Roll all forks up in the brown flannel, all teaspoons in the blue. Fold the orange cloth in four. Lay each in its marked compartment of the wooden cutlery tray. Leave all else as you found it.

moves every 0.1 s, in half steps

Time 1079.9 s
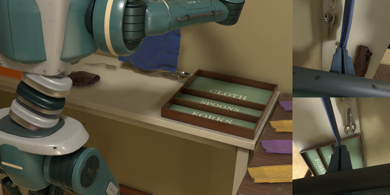C528 R526618620503599510547490588003e556584549 L482618641506599508448510415003e405573625

hold
hold
hold
hold
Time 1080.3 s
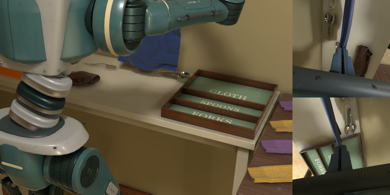C528 R526618620503599510547490588003e556584549 L482618641506599508448510415003e405573625

hold
hold
hold
hold
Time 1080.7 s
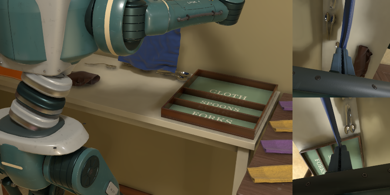C528 R526618620503599510547490588003e556584549 L482618641506599508448510415003e405573625

hold
hold
hold
hold
